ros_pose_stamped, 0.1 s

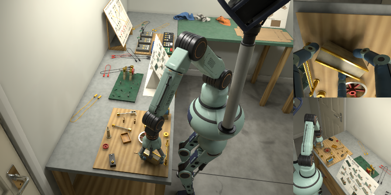R 298 368 899, 0 0 -100, 88 -47 0, 70, tips 0 -62 147, 30 17 147, -29 17 147. Base. Camera 263 1046 1853, 8 -76 -65, -99 -12 3
pose: {position: {x: 0.2983, y: 0.3681, z: 0.8991}, orientation: {x: -0.857, y: -0.515, z: -0.001, w: 0.002}}
gripper: {position: 0.0702}
thumb: {thumb_x: 0.0000, thumb_y: -0.0616, thumb_z: 0.1468}
index: {index_x: 0.0297, index_y: 0.0171, index_z: 0.1467}
middle: {middle_x: -0.0289, middle_y: 0.0165, middle_z: 0.1469}
base: {forward: 0.0000, left: 0.0000, turn_left: 0.000}

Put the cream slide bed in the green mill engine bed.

pose: {position: {x: 0.2983, y: 0.3682, z: 0.8992}, orientation: {x: -0.857, y: -0.515, z: -0.001, w: 0.002}}
gripper: {position: 0.0572}
thumb: {thumb_x: 0.0000, thumb_y: -0.0526, thumb_z: 0.1468}
index: {index_x: 0.0257, index_y: 0.0141, index_z: 0.1467}
middle: {middle_x: -0.0239, middle_y: 0.0135, middle_z: 0.1469}
base: {forward: 0.0000, left: -0.0001, turn_left: 0.000}
